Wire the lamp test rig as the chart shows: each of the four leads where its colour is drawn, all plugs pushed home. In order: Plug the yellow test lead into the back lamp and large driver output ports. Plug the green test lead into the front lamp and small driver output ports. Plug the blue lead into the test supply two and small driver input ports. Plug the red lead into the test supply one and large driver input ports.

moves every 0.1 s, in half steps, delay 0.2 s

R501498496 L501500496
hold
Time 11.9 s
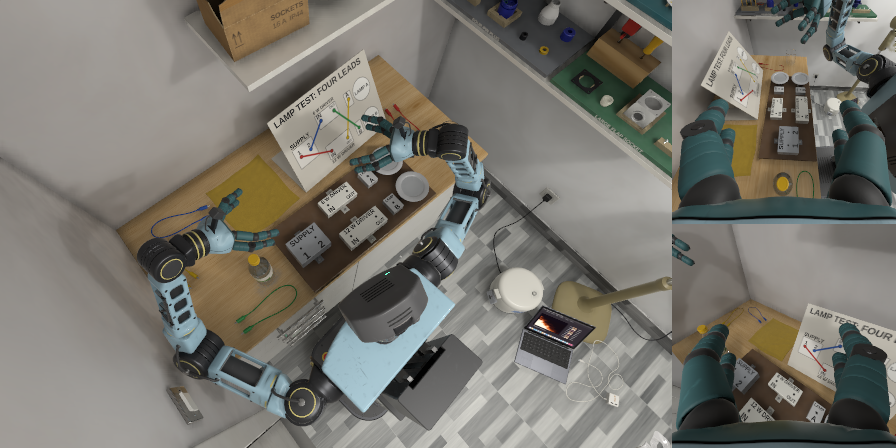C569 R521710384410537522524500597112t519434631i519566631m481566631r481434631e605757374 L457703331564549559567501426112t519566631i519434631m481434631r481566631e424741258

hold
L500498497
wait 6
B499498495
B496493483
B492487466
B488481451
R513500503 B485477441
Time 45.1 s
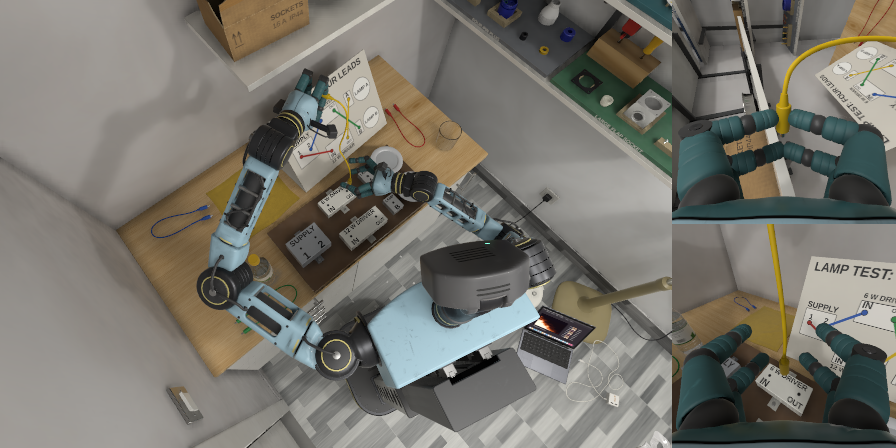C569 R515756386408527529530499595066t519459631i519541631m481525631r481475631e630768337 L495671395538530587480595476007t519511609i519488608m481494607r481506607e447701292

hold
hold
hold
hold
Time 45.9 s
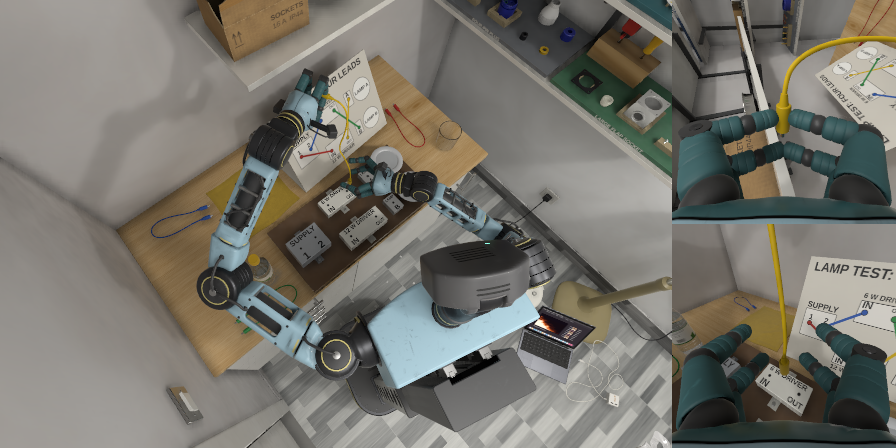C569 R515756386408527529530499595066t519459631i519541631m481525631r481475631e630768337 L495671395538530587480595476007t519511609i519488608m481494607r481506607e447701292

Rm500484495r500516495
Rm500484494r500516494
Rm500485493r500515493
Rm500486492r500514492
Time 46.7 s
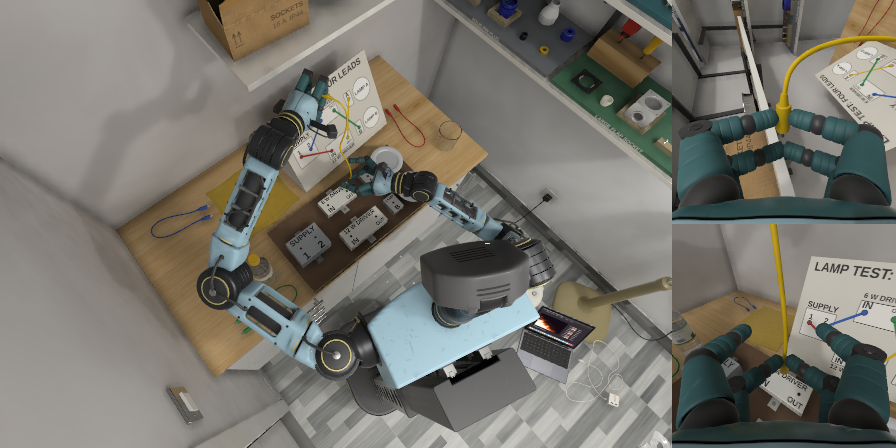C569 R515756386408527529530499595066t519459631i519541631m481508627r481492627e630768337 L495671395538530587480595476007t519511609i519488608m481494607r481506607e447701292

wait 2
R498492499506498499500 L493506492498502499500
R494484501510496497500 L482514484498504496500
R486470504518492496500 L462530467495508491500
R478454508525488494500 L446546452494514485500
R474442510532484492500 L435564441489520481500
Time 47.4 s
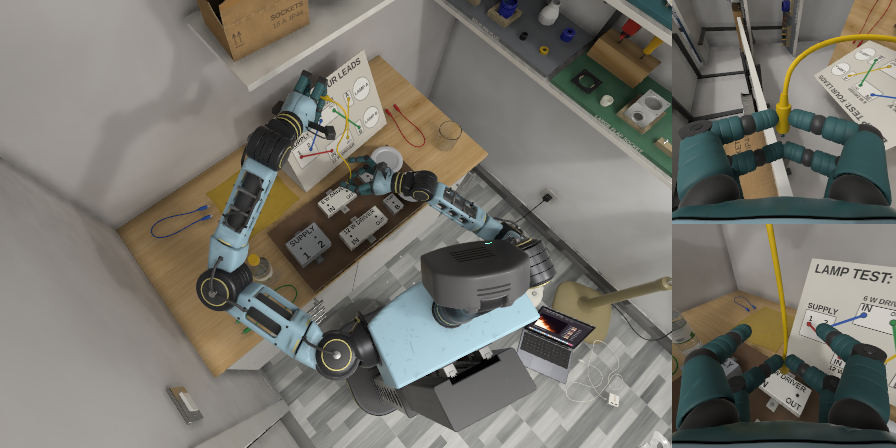C569 R515755386408527529529496596066t519459631i519541631m481508627r481492627e630767338 L494673394539531587480595475007t519511609i519488608m481494607r481506607e446702291

R474434510535482492500 L433576437486526479500
R477432513536482490500 L438586440479526475500
R480430512537484489500 L447594448473524473500t500495496i500507495
R484430510539484490500 L460604463464516469500e493534464
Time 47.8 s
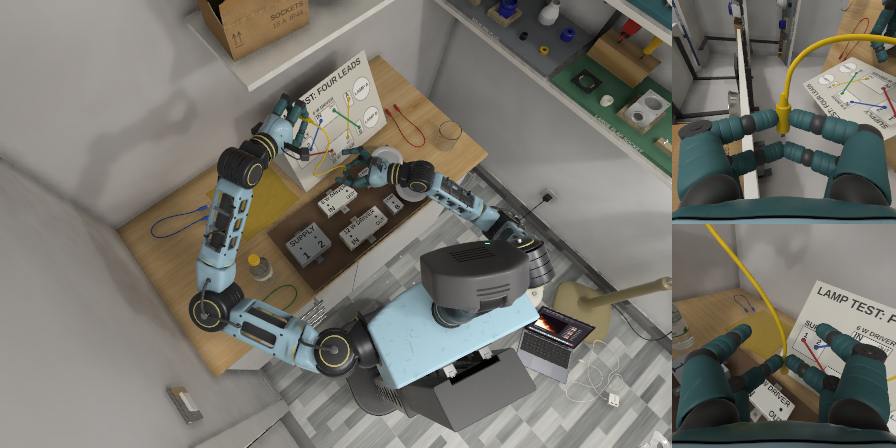C569 R510746388407526525520478596066t519459631i519541631m481508627r481492627e626763347 L483683385551531580488595472007t519511609i519488608m481494607r481506607e440711281

R485428509539484490500 L475612480455506467500
R488428508539484490500 L496614502446490465500
R491428508539484490500 L516612518443476465500
R494428508539486490500 L533606529448464466500
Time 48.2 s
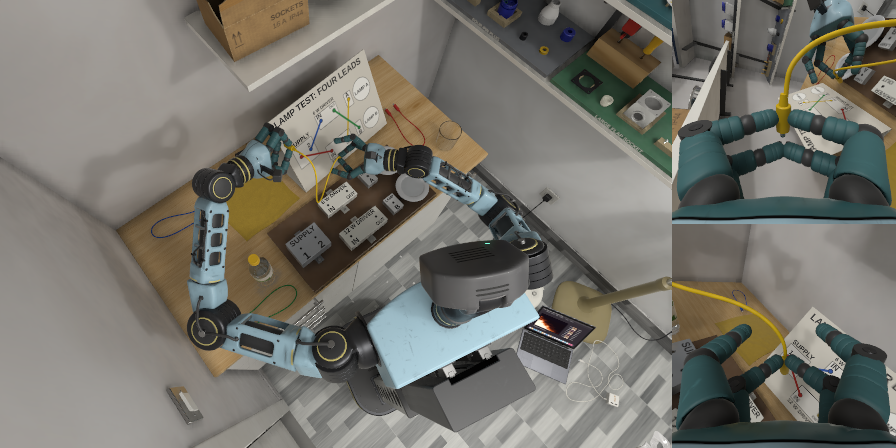C569 R506734390406527522508455589066t519459631i519541631m481508627r481492627e622755356 L475701378565535568501589454006t519510608i519488608m481494607r481506607e438718273

R495426506539486490500 L545598530456458468500
R498424503539488490500 L550590527465456467500
R499424502539488490500 L553586519475456464500
R502424501537488489500 L555586511483458461500
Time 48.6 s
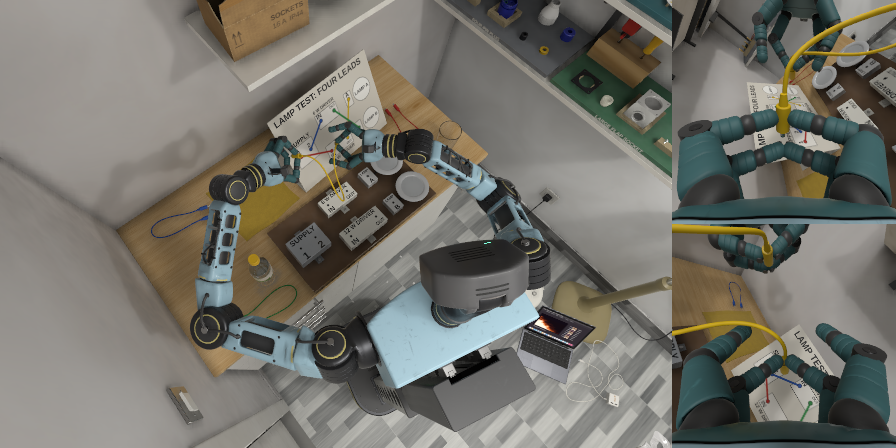C569 R504723392406529520498438578066t519459631i519541631m481508627r481492627e619746364 L478719382562542566526569432006t519510608i519488608m481494607r481506607e439722273

R503426502537490489500 L554582502488462460500e502524484
R506426499537490489500 L551576497494466459500e502522484
R507426498537490489500 L549568493497472462500
R508426496536492490500 L544560489500476464500
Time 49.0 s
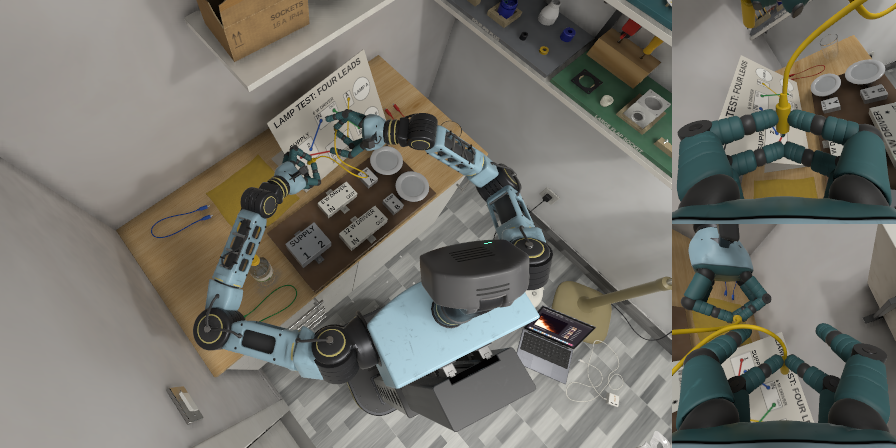C569 R504708393407531520486420558066t519459631i519541631m481508626r481492627e616736369 L488737386551540576561546435006t519510608i519488608m481494607r481506607e439726271

R511426496536492490500 L542552490500482467500
R514426496534492489500 L540548488502484468500
R515426494534492489500 L542548490502484468500
R516426492533494490500 L546552490502484468500
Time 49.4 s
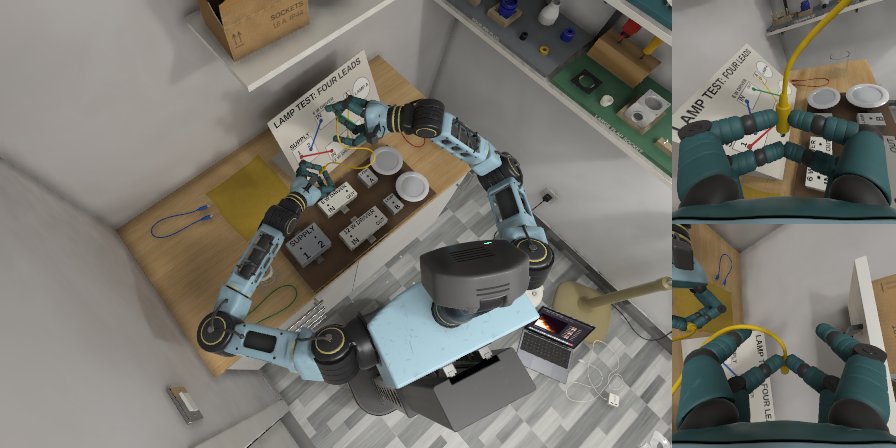C569 R505695393408533523477410538066t519459631i519541631m481508626r481492627e613726372 L495748385547530583579529445006t519510608i519488608m481494607r481506607e440731268

R517428491532494492500 L550556491503484467500
R520432491530496491500 L558562495505484468500
R519438489527496491500 L562564498508486471500
R516452490521498493500 L554552502506490479500
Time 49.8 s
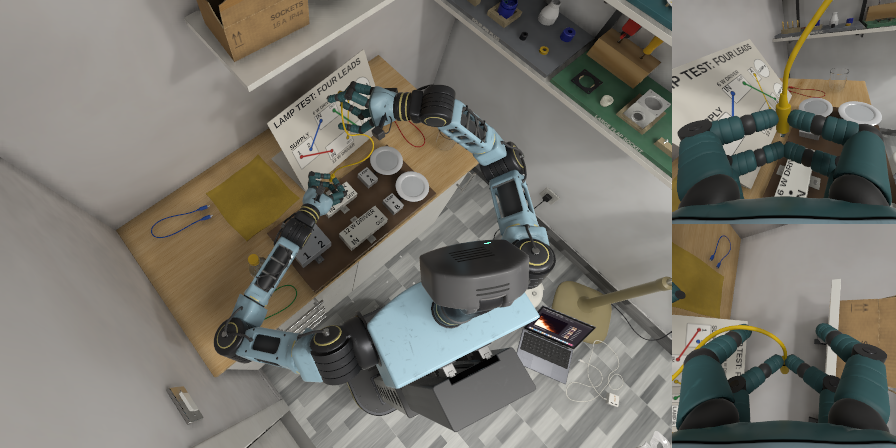C569 R507682392409534525470406517066t519459631i519541631m481508626r481492627e612717374 L503757384544520588587513453006t519510608i519488608m481494607r481506607e448747265

R511468493514498496500 L542536502504494488500
R505484497 L523518503
hold
R500498497502500501500
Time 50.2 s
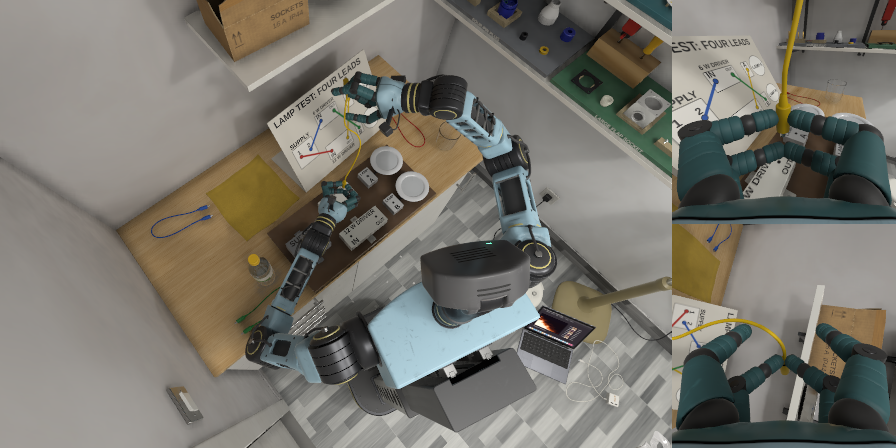C569 R510673391411534528465406503066t519459631i519541631m481508626r481492627e611710374 L513767384540511591591501459006t519510608i519488608m481494607r481506607e462763263

hold
hold
Lt500497498i500506496m500504497r500496497
Lt500499500i500502499m500501499r500499499
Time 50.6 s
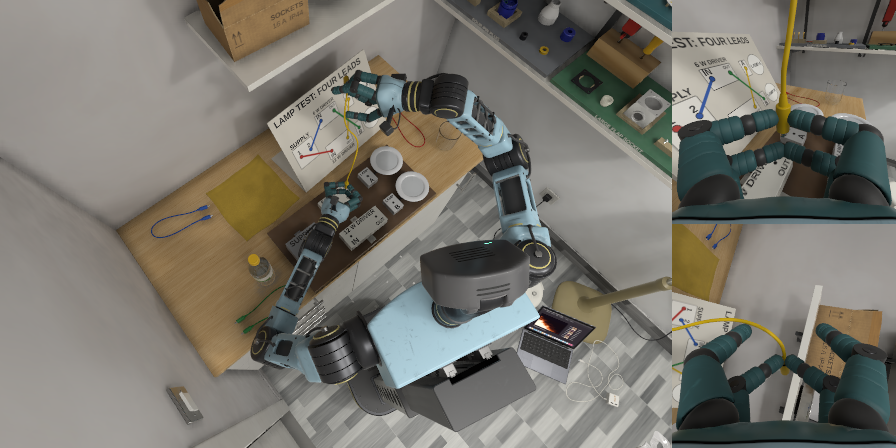C569 R510672391410534529465406502066t519459631i519541631m481508626r481492627e611710374 L514768384540511591592501460006t519510608i519488608m481494607r481506607e464764263

Lt500501500i500499500m500499500r500501500
Lt500503500i500497500m500497500r500503500
Lt500505500i500495500m500495500r500505500
Lt500516501i500485502m500483502r500517502
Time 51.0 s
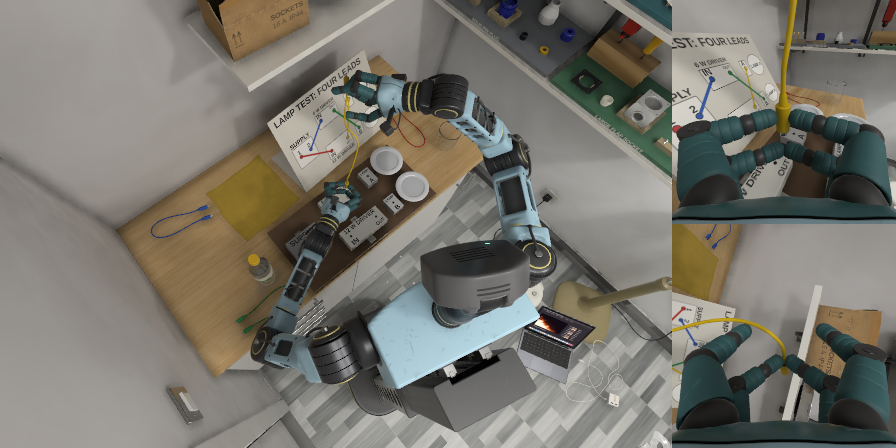C569 R510672391410534529465406502066t519459631i519541631m481508626r481492627e611710374 L514768384540511591592501460009t519512609i519486609m481493608r481507608e464764263

R502498497 Lt500525512i500474516m500472512r500528512
Lt500518510i500480511
Lt500512508i500488507m500483509r500517509
hold
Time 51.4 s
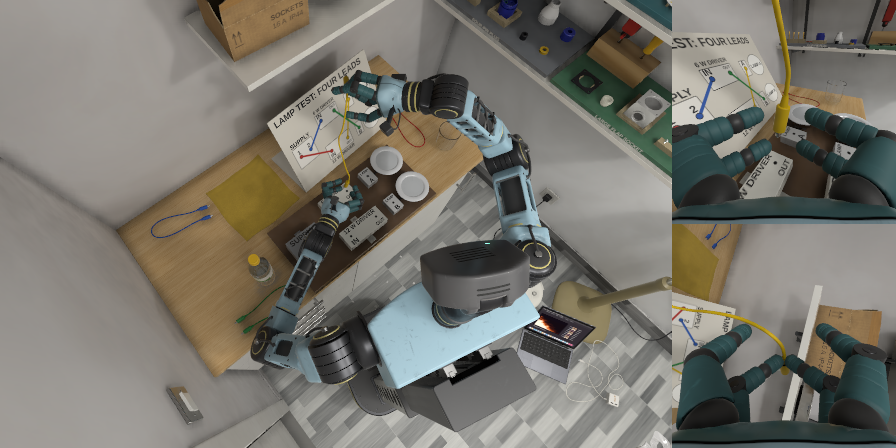C569 R510672391410534529465406502066t519459631i519541631m481508626r481492627e611710374 L514768384540511591592501460045t519531616i519469617m481475614r481525614e464764263

hold
Lm500498500r500502500
L501498496
L497498490m500499500r500501500
